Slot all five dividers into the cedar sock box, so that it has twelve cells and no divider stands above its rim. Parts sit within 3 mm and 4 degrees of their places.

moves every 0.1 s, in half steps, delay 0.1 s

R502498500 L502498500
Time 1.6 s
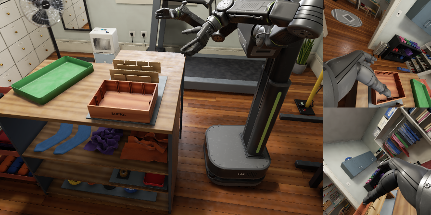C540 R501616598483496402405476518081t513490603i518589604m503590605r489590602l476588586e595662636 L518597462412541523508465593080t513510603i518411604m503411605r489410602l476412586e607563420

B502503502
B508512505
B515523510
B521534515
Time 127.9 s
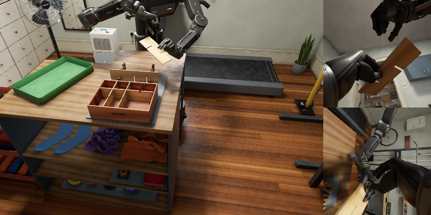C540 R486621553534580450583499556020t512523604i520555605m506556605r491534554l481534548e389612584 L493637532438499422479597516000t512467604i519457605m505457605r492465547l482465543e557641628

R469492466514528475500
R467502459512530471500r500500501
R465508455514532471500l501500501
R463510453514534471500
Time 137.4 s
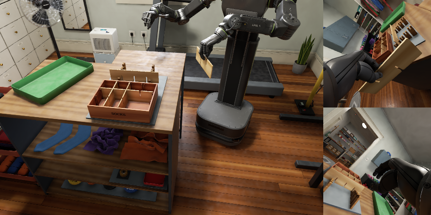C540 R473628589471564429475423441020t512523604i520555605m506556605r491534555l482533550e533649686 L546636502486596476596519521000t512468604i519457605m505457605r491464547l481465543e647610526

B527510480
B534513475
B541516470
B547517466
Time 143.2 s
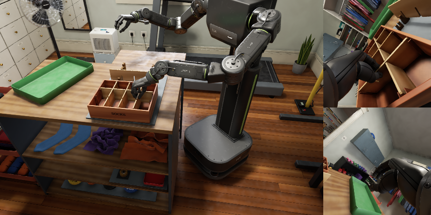C540 R433628578444564448453423456020t512523604i520555605m506556605r491534555l482533550e528649642 L466670469480596481597517485000t512468604i519457605m505457605r491464547l481465543e569626453

R509504489506498502500t500502500i500497500m500498500 Lt504478490i497512494m499510494
R514510473512496503500t501504500i500498500 Lt501492497i499504498m500504498
R524518452522492506500t502513496i499493498m499494498r500500498l501500498 Lt500501500i500499500m501500500
R533526434529490508500t500501500i500499500m500499500r500499500l501500500 L504498498t501501500i501499500m502499500
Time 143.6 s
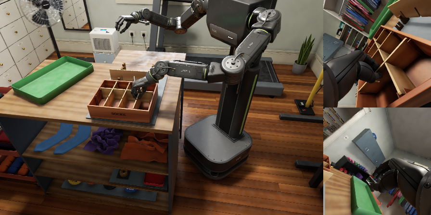C540 R435630574444566450455425451013t513528604i520552605m505553605r491534555l482533550e527649642 L466671469481596480597517485000t511469604i519456605m504456605r491464547l481465543e569626454

R542532419537488511500t501509497i499494498m500495498r500500499l500500499 L504484498t501502500i500498500m500498500
R547536409541486513500t499495502i501502501m500501501r500500501l500500501 L504466498t501502500i500498500m500498500
R549538405543484513500t500503499i500498499m500498499r500501500l500501500 L508442495500498502500t500505500i500493500m500494500r500501501l500500501
R549540403545484513500t499494502i501503501m500502501r500500501 L521428488502496504500t500505500
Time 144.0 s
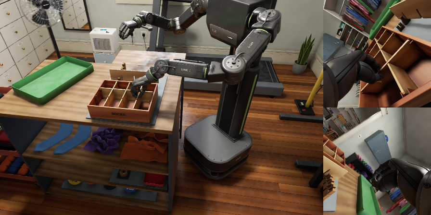C540 R442637560443573462465436431008t513530603i520550605m505551604r492534555l482533550e524649640 L466666469480596481597517485006t512472604i519453605m505453605r491464547l481465543e570624452

R549540403545484511500m500501501e459510455 L549428466501492510500t500502500r500500504l501502505
R550540401545484511500 L578440446503488518500t501500500i501498500m500498500r500501503l501501503
R552540402545484513500l500499500 L600452429502486522500r500501506l501501505
R552542402545484513500 L608458422504484526500l500501503
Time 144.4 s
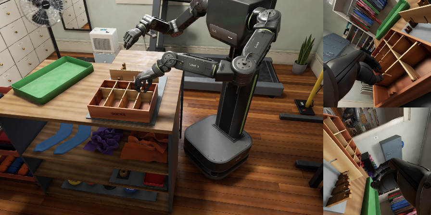C540 R449644544440577477475455414013t512527604i520552605m505552605r492534556l482533550e517651631 L476655462473594480596526491013t512474604i520448605m505448605r491466551l482466547e582623443

R552542402545484513500 L610460422504484526500r500501504l500501503e634502446
R549540403543484511500 L610462422504484526500r500500502e636496456
R547538409541484511500 L612462424504484526500e637490466
R542534419537486511500 L612462422504484526500
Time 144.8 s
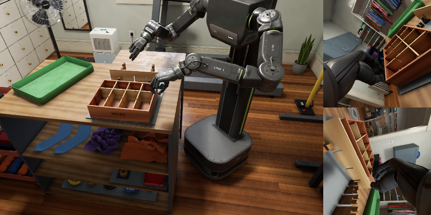C540 R457652527436576492486478403013t512526604i520552605m505552605r492534556l482532550e511653617 L494648448460589479591541501013t513474604i520448605m505448605r491466555l482467550e605623435

R533528438529490508500 L612462424504484526500
R525518456520492505500 L610460424504484526500
R514510477 L610460424504482526500
R507504490 L608462424504482526500
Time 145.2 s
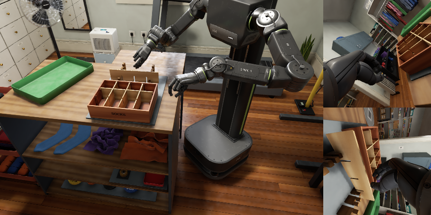C540 R462656519433574499492492401013t512526604i520552605m505552605r492534556l482532550e508654608 L513642435449583477583554511013t513474604i520448605m505448605r491466555l482467550e628619433

L610462424502482526500
L610462424502482526500
R502500502500500500500 L610462424502484526500
L606464426502484526500
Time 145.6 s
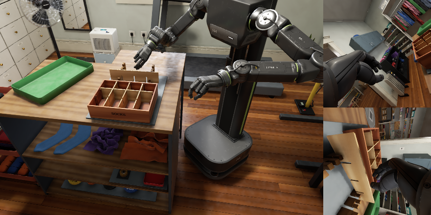C540 R462656518433574499492492401013t512526604i520552605m505552605r492534556l482532550e508654608 L531635421439574472571567521013t513474604i520448605m505448605r491466555l482467550e649609437

L597466435502486522500
L584470444502488520500e548402526
L567476459503492516500
L551482468501494512500
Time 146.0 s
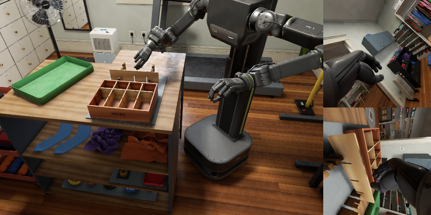C540 R462656518433574499492492401013t512526604i520552605m505552605r492534556l482532550e508654608 L545629410432566468561575527013t513474604i520448605m505448605r491466555l482467550e658592441

L531490482
hold
hold
hold
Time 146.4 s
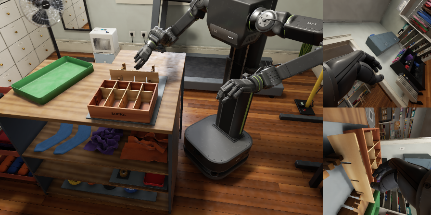C540 R462656518433574499492492401013t512526604i520552605m505552605r492534556l482532550e508654608 L549628408431565467558576528013t513474604i520448605m505448605r491466555l482467550e660589443

hold
L502498502
hold
R500498504
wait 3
R500510500
R500522496500502500500
R500534494
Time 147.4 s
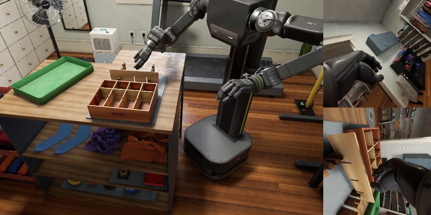C540 R462657518433574499492492401013t512526604i520552605m505552605r492534556l482532550e509655608 L549628408431565467558576528013t513474604i520448605m505448605r491466555l482467550e660589443

R502538496500502500500
R502538500
R502534504
hold
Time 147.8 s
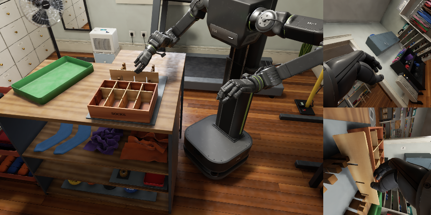C540 R462663517433574500491492401013t512526604i520552605m505552605r492534556l482532550e511657608 L549628408431565467558576528013t513474604i520448605m505448605r491466555l482467550e660589443

R500510502
hold
hold
hold
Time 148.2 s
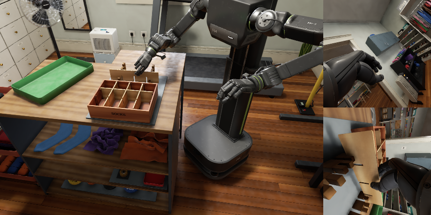C540 R462666517433574500491492401013t512526604i520552605m505552605r492534556l482532550e512657608 L549628408431565467558576528013t513474604i520448605m505448605r491466555l482467550e660589443

Rt500503500i500498500m500497500
R502498504t500505500i500496500m500495500
Ri500496500
Rt500505500i500495500m500495500
Rt500504500i500495500m500495500
